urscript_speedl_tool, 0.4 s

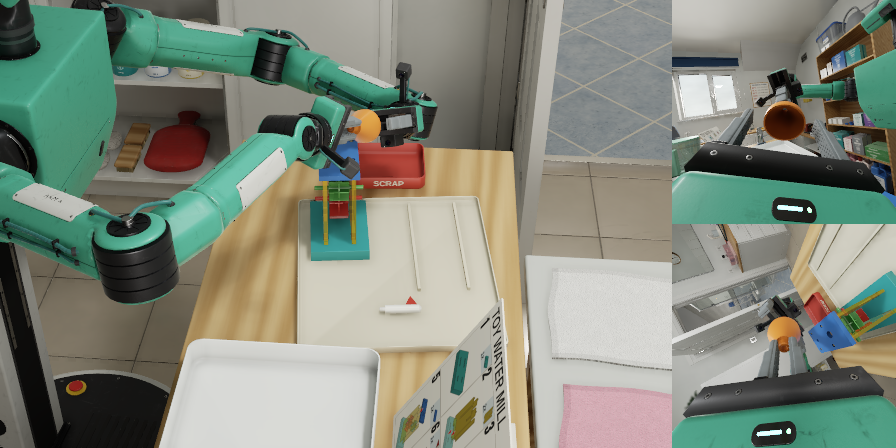R 16 1029 1607, 48 42 77, -35 90 -26, 15. L 44 1053 1652, -47 -41 -78, -88 32 36, 88. Base. Camera 2187, -1 61 79, 100 1 0

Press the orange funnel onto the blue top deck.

speedl(in_tool([0.000, 0.000, 0.000, 0.00, 0.00, 0.00]), a=5) # right
rq_move(255) # right
speedl(in_tool([0.001, 0.001, 0.006, 0.00, -0.01, 0.00]), a=5) # left
rq_move(52) # left
set_base([0.000, 0.000, 0.000])
